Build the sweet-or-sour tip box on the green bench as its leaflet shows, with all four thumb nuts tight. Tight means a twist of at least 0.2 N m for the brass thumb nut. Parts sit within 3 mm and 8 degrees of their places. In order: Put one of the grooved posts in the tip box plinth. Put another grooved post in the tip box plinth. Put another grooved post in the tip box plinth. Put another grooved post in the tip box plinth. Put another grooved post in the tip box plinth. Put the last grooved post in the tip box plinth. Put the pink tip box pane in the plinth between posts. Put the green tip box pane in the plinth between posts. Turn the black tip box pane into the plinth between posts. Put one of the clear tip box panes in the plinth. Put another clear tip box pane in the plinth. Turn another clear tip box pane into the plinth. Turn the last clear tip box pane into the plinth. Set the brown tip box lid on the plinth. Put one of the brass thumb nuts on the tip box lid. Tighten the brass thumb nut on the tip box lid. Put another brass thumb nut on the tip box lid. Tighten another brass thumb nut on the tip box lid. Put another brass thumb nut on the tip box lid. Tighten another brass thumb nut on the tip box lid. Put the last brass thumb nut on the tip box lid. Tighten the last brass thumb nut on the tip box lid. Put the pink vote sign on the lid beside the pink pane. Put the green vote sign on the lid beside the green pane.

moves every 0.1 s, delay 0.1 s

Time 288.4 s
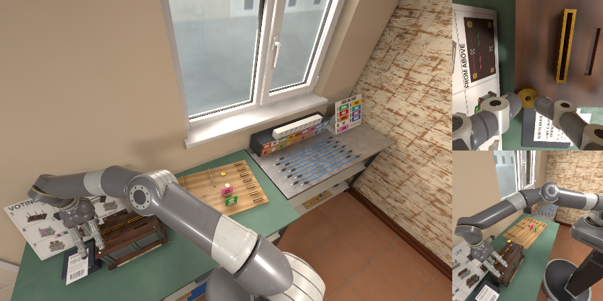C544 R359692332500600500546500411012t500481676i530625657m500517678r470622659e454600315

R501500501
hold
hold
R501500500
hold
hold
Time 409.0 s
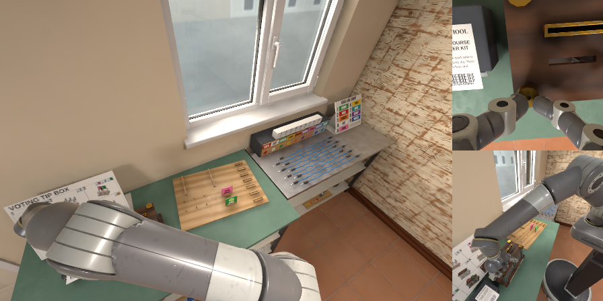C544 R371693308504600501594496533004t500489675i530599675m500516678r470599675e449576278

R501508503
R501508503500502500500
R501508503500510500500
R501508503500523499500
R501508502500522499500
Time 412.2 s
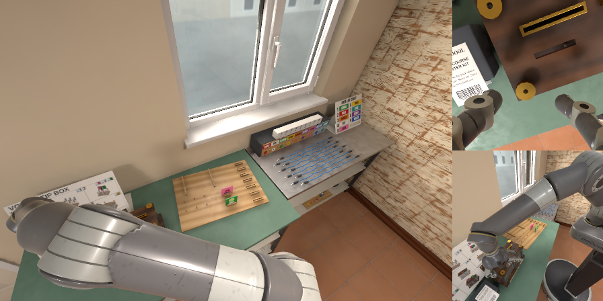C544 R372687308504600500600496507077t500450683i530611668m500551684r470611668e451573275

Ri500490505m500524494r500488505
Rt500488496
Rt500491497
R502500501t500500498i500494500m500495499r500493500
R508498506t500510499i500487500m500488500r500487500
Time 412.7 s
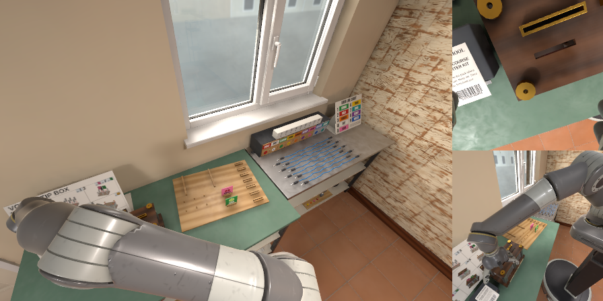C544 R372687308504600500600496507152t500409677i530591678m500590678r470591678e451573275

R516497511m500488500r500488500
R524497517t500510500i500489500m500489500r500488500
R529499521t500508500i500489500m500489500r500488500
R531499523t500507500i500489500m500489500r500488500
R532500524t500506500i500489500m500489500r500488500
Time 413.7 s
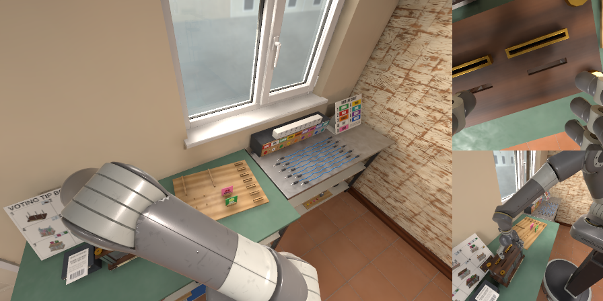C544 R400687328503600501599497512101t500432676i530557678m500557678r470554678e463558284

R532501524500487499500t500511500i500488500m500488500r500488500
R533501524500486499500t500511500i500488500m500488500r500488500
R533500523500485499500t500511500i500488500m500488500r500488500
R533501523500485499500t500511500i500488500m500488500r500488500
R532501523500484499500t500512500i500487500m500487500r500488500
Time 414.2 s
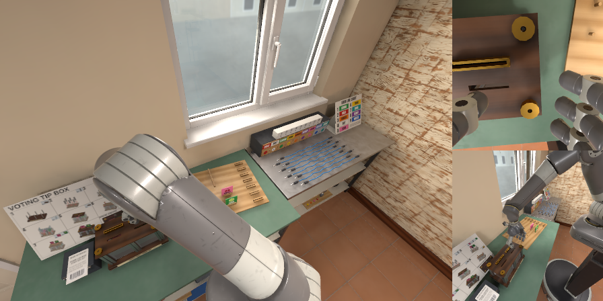C544 R418687341504600502593495538070t500446676i530540678m500539678r470537678e472553292

R532501523501483499500t500512500i500487500m500487500r500488500
R532501523501483499500t500512500i500487500m500487500r500489500
R533502522500483499500t500512500i500494500m500494500r500495500
R533503523500482499500t500512500i500494500m500495500r500496500
R532503523501481499500t500512500
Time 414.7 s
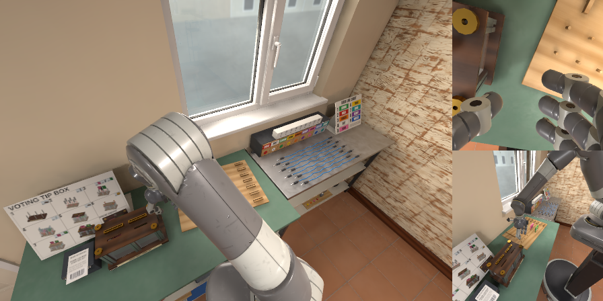C544 R437688354505600504575494565036t500462676i530522679m500521678r470521678e480549300

R533503522501481500500t500513500r500498500
R533503522501481500500t500503499i500497499m500497499r500498499
R533504523501482499500t500509497i500494498m500494498r500494498
R532505523500482499500t500502500i500499500m500499500r500499500
R532506522500481500500t500508498i500497499m500497499r500497499
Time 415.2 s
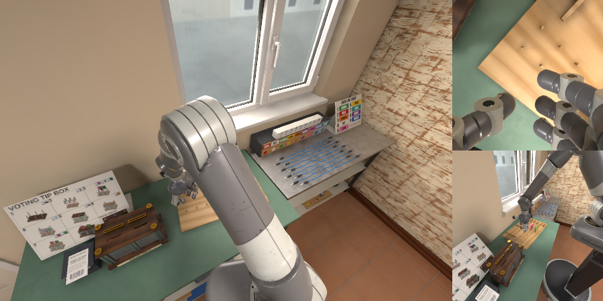C544 R455690367504600507546492588019t500475675i530518678m500517678r470518677e490547309

R533506522501481500500t500501501i500502501m500503501r500503501
R534507522501482500500t500501500i500500499m500501500r500501500
R533508521501483500500t500505498i500498499m500498499r500498499
R532509521501483500500t500500501i500502500m500501500r500501501
R532511521501484500500
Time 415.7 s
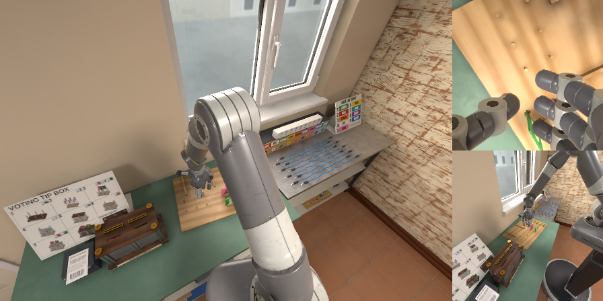C544 R473694379501600509512491599014t500480675i530516677m500517678r470517677e502548319

R532512520501485500500
R532513520500485500500
R532513520500486500500r500501500
R532514520501487501500
R530513519501488501500
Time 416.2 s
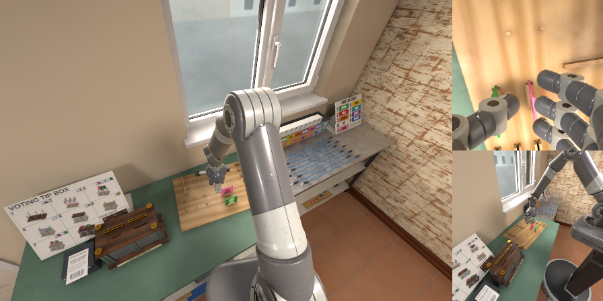C544 R491701390499600510482490598015t500479676i530518678m500518678r470518678e515552330

R525512515501491500500
R519511511501494500500
R510511506500496500500
R504511502
R501507500
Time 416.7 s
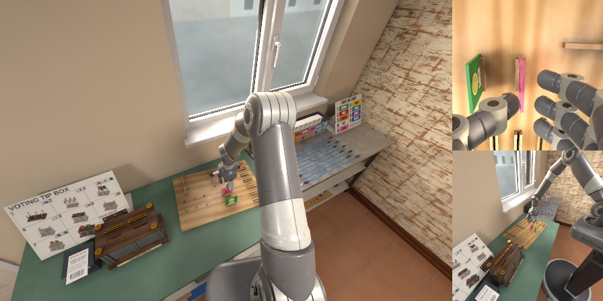C544 R503708398496599510467489594015t500479676i530518678m500518678r470519678e526558338

hold
hold
R500500500
hold
hold
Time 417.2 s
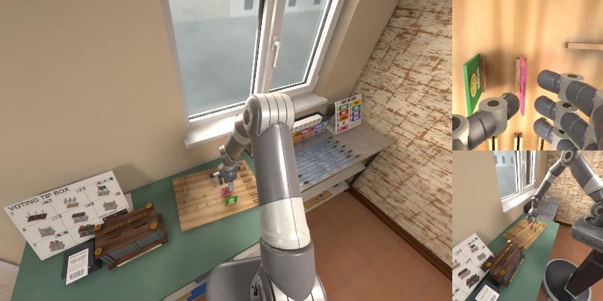C544 R503710398496599510467489594015t500479676i530518678m500518678r470519678e525559339

R499500500
hold
hold
R500502500
R500511499
R500520499
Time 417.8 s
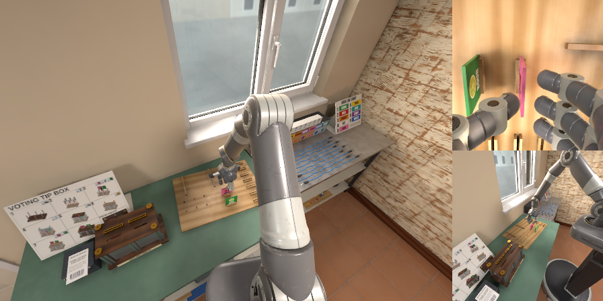C544 R503711398496599510467489594015t500479676i530518678m500518678r470519678e525559339

R500522500501500500500
R500519501
R500510500
hold
hold
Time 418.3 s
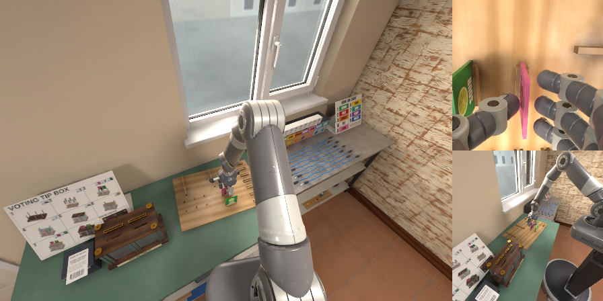C544 R503720398496599511467489594015t500479676i530518678m500518678r470519678e523565344

hold
Rt500504500i500497501m500497501r500495500
Rt500505500i500496501m500496501
Rt500505500i500496500m500495500r500495500
Rt500505500i500494500m500494500r500494500
Rt500505500i500494500m500494500r500495500
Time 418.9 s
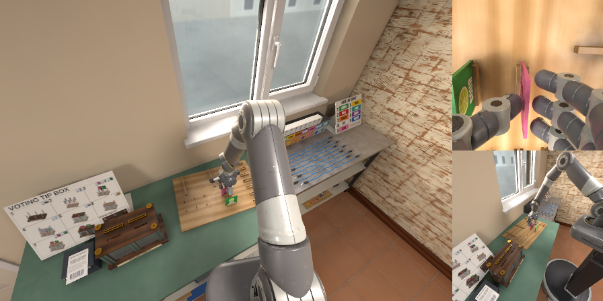C544 R503720398496599511467489594008t500483676i530515678m500515678r470514678e523565344

Rt500505500m500494500r500494500
R500499500t500501500m500498500r500498500
R500493500t500508496i500496498m500496498r500496498
R500487500t500517491i500491495m500491495r500492495
R501483500t500523488i500488494m500488494r500488494e508489494
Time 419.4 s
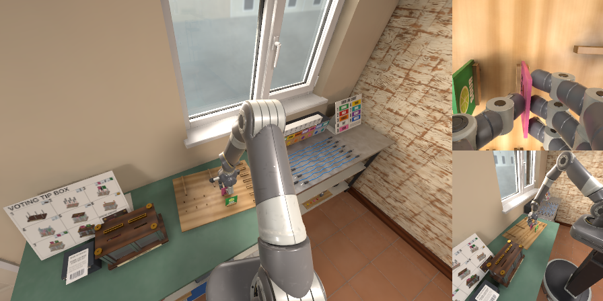C544 R503718397496599511467489594001t500486676i530511679m500510679r470510679e523565343

R501484500i500489495e508490494
R500490500m500488495
hold
hold
hold
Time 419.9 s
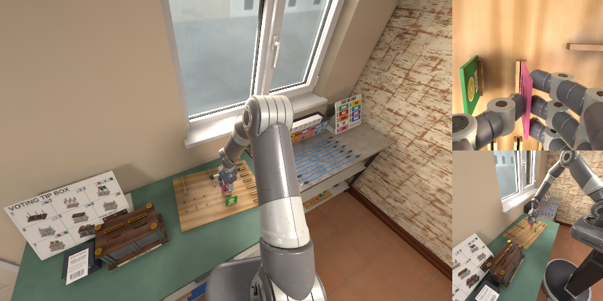C544 R503712398496599511467489594000t500488675i530509678m500509678r470509677e526561340

R494495497
R486490494
R477485490
R471483486
R463480482
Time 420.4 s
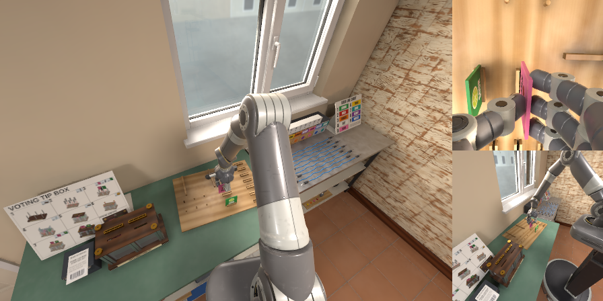C544 R495707394496599511467488594000t500488675i530509678m500509678r470509677e520556335

R457477479
R454475479500499500500
R454476479500498500500
R454476478499498500500
R453477477499498500500
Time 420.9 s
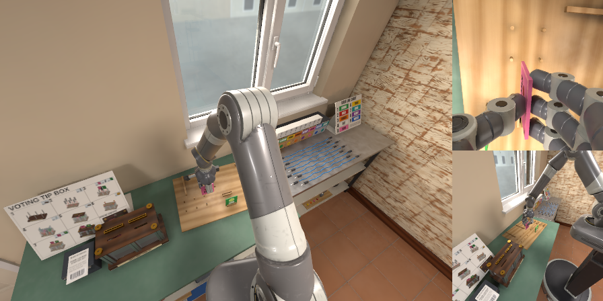C544 R471695383496599511465488593000t500488675i530509678m500509678r470509677e508548323

R452478477500498500500
R452479477500498500500
R452481476500498501500
R452484475500497501500
R452485475500497500500
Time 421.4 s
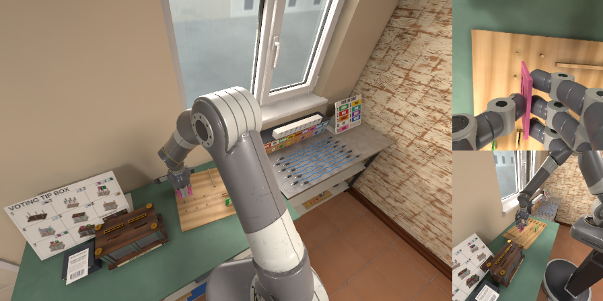C544 R444683370495599511462488592000t500488675i530509678m500509678r470509677e498545313

R451486474500498500500
R451488473501498501500
R452490472501497501500
R452492471
R451494471500498500500
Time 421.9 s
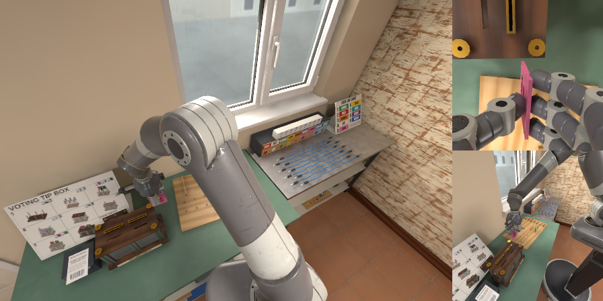C544 R419677357494599512458487590000t500488675i530509677m500509678r470509677e489547307

R451496471500498501500
R452497470500498501500
R454497471
R456498473501499501500
R462499477
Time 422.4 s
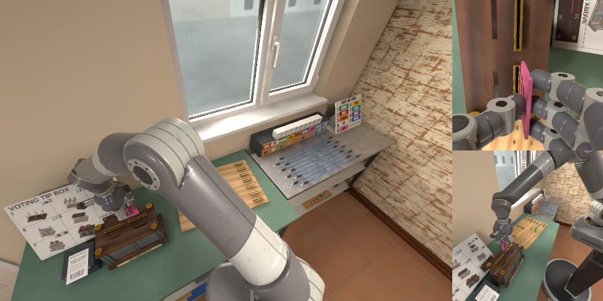C544 R392674340494599511455487588000t500488675i530509677m500509678r470509677e475554301

R470499481
R480502488
R487505492
R494509497
R499512499
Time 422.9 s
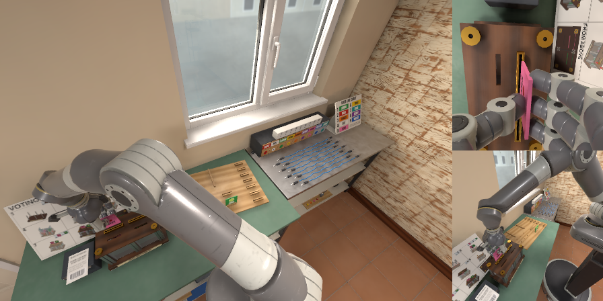C544 R377676331493599512455486588000t500488675i530509677m500509678r470509677e465562297

R501508500
R500502500
hold
hold
R501502500500499499500
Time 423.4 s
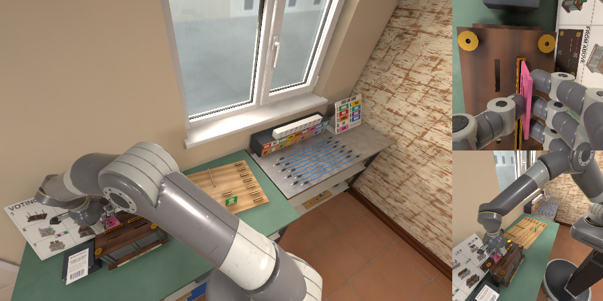C544 R377679331493599512455486588000t500488675i530509677m500509678r470509677e464563298

R501505500
R501507499
R501507500
R500504500
hold
